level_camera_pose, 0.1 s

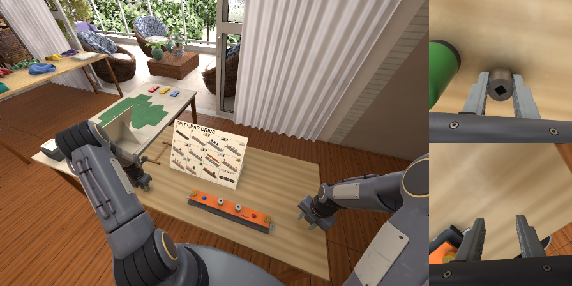R 374 696 238, 0 100 0, 57 0 -82, 37. L -378 794 449, 0 100 0, 96 0 -29, 27. Base. Camera 1596, 0 71 71, 100 0 0
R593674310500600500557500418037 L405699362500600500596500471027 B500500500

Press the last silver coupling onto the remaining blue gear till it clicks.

L405699362500600500596500471000
